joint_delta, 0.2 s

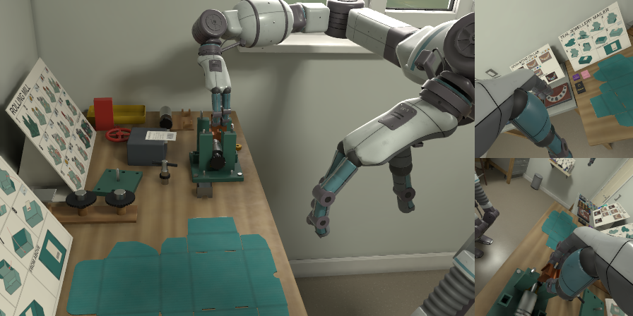R joints 83 94 -59 101 127 -77 -75, 520 -552 186, 0 0 -100, 21 98 0, 22, tips 21 37 153, 34 79 154, 9 79 154. L joints 7 128 36 134 89 -58 72, 564 209 372, 0 0 -100, -100 0 0, 119, tips 21 13 152, 30 -130 154, 6 -130 154. Torso joints 462. Base. Camera 952 702 758, -33 -82 -47, -94 34 5

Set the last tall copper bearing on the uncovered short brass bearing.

R498501499499501502497485t502517495i499491497m499491497 B500500500
